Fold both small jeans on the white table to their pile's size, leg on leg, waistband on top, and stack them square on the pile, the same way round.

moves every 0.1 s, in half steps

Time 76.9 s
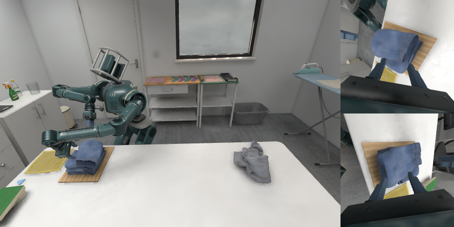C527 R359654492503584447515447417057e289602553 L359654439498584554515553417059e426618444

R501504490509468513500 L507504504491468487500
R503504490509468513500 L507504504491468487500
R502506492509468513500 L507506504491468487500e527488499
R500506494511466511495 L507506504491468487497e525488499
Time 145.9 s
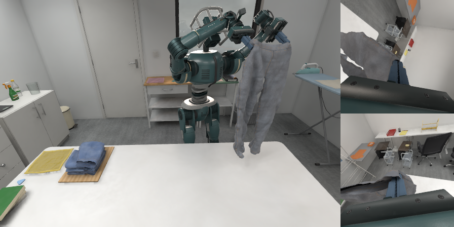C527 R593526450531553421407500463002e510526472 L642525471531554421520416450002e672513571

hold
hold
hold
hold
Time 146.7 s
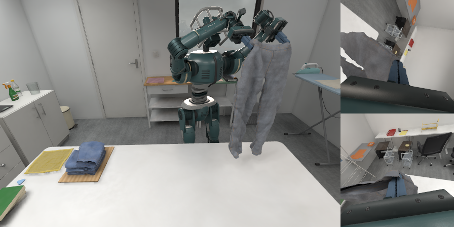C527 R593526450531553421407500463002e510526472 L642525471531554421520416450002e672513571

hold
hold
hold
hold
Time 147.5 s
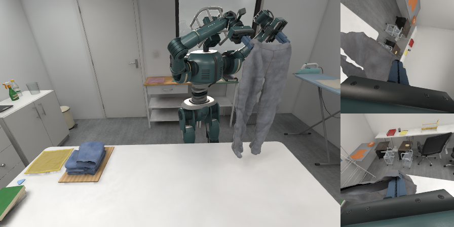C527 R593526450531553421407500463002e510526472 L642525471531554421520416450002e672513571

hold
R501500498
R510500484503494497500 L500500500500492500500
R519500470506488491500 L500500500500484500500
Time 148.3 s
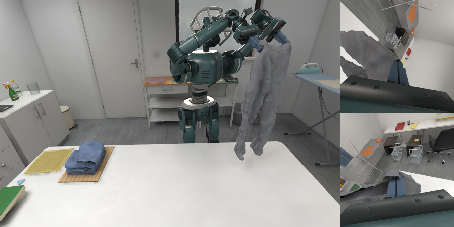C527 R600526440545556431413511452002e509532469 L642526470544555429530417454002e666509567

R523498467508484488500 L498502501500480500500
R523500469509486488500 L496500501500478500500
R524500471509486490500 L494500500500478500500
R524500473507484489500 L496502501500480500500e467482485
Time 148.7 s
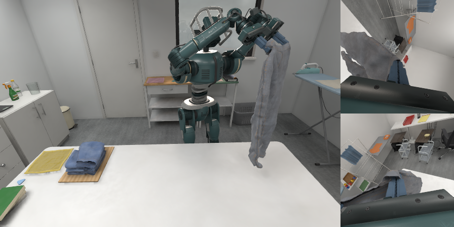C527 R605526434557557440420521444002e510536466 L641526470554555437536417458002e660506564

R523500475507484489500 L496502501502480501500
R521500477509486488500 L494502500502480501500
R523500477511486491500 L494504500501480502500
R523502477510488492500 L494504500501484502500
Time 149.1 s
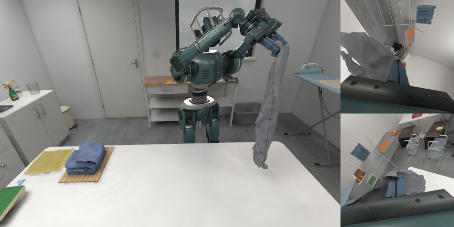C527 R609527429566557451428530438002e512540465 L640527470562557446543418463002e654503560

R525504478510488492500 L492506500503486503500
R527504478512488493500 L491506502503486505500
R525506478512488493500 L489506501503484505500
R527506478512488493500 L488508499501484504500
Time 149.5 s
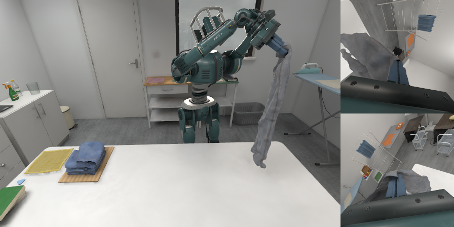C527 R615528424572557462435539435002e517543464 L638528470565560454549420466002e649502556

R524510480512488493500 L487510501503486503500
R523510483512488493500 L487510501503486503500
R518510486510490492500 L487510503503486503500
R516510488510490492500 L483512502501486504500
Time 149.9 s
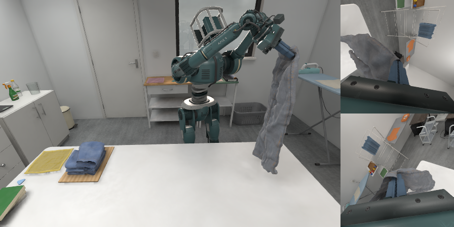C527 R620531421577557473442547433002e523545464 L635531470568562461554422470002e645502552

R513512491512488493500 L481512501503484505500
R507512496512490495500 L481514503503486505500
R497516497509494498500 L479518503505490505500e479500486
R488522499507498504500 L472522503504496509500e486502490
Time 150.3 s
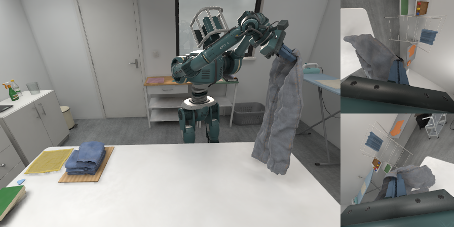C527 R621534420580557482447553434002e526547464 L631534470569566469560424473002e640502548

R475526500505500505500 L466526503506500510500e489504487
R466532501505502505500 L462532502506500510500e492506485
R458536501507502506500 L458536501505500512500e488506482
R452540500506502508500 L454540502505500512500
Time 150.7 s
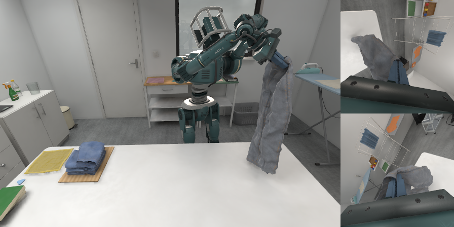C527 R614541420577561484444553436002e520551462 L623541470563572471565430470002e638503545

R448542500506502508500e450520493 L451544503505500512500
R448546500506502508500e445520496 L451544503506500510500
R446546500506500508500e451526497 L452546502506500510500
R448546500504500507500e451528499 L452546502505500512500
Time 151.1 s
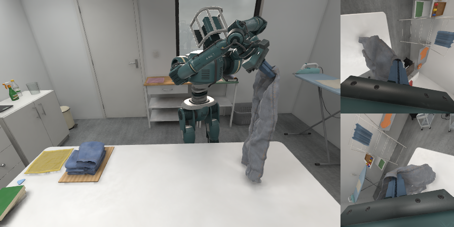C527 R603551420574566486441552438002e510556461 L613550471558577473570436468002e635505540

R450546501504502507500 L452546502505500512500
R454546502504500507500 L452546502506500510500
R452550500502500509500 L452548502506500510500
R452550500502500509500 L452550502505500512500
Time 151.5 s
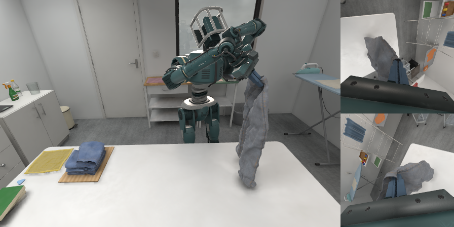C527 R594560420570570487438550439002e502561461 L603560471552582476574443466002e631508535

R452552500502500509500 L452552502505500512500
R452552502502500509500 L452554502506500510500e479516478
R450554501502500509500 L452554502506500510500e477518477
R450556501502500509500 L449554503505500512500e480520476
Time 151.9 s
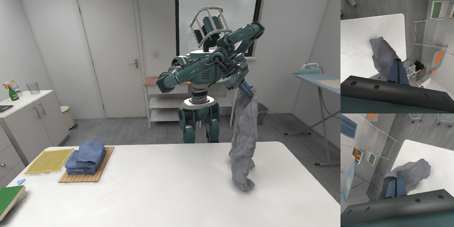C527 R584571420566574488436547439002e493566462 L593571471546586479578449464002e627512530

R450558501501500511500 L450556501505500512500e480524474
R450558501501500511500 L450558501505500512500e478526473
R448560500504500509500 L448562500506500510500e476528473
R448562502504498509500 L448562502506500510500e474530472
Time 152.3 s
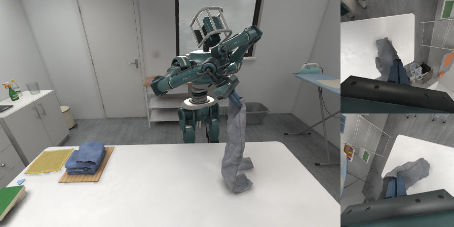C527 R574583420561578489433544440002e485571465 L583583471540590482582457462002e622517524

R448564502502498509500 L448562502503500511500e474532472
R448564502501500511500 L446564500503500511500e474534474
R446566502501500511500 L446566500505500512500e472536474
R446566502502500509500 L446568502505502512500e470540473
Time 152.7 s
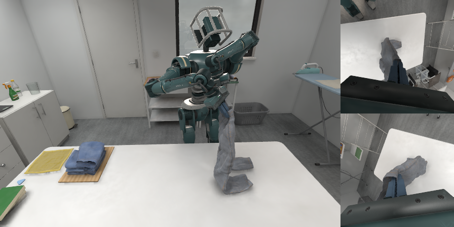C527 R563597420556582491431540439002e477575469 L572597472533593485585464461002e617524519

R446568502502500509500 L446570500505502512500e469542475
R448568500502500509500 L446570500506500510500e472554472
R451564499502500509500 L448566500504500509500e485570465
R452560500502500507500 L450564501504500509500e501602457
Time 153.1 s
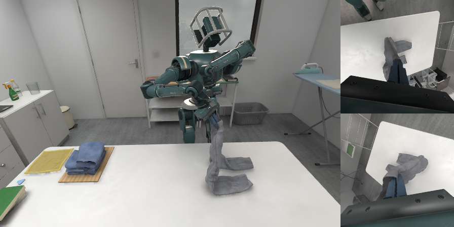C527 R552611420551586492429536440002e470578474 L561611472526596488587471460002e611535513

R465544501500500506500 L465548501502500507500e510604461
R483522502 L484524500501500504500e510568478
Le506522493
R500500500500500500500
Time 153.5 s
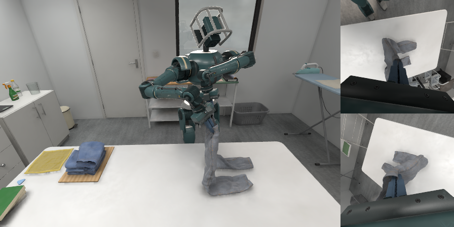C527 R549615421549587492428535440002e467579476 L557615472524596489588474460002e613550508

L500500500
hold
R500498500
hold
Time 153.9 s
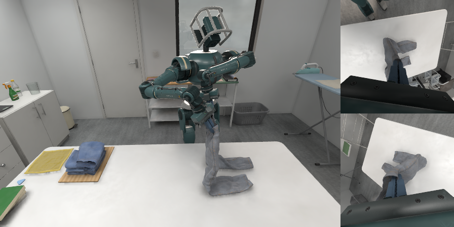C527 R549615421549587492429535439002e467579476 L557615472524596489588474460002e613549508

hold
hold
hold
hold
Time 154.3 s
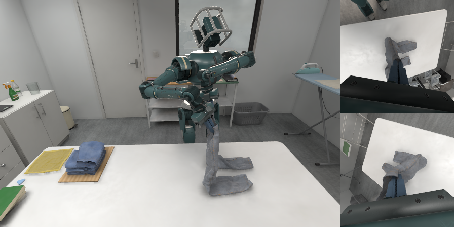C527 R549615421549587492429535439002e467579476 L557615472524596489588474460002e613549508

hold
hold
hold
hold
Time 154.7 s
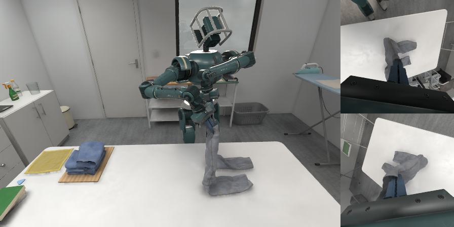C527 R549615421549587492429535439002e467579476 L557615472524596489588474460002e613549508

hold
hold
hold
hold
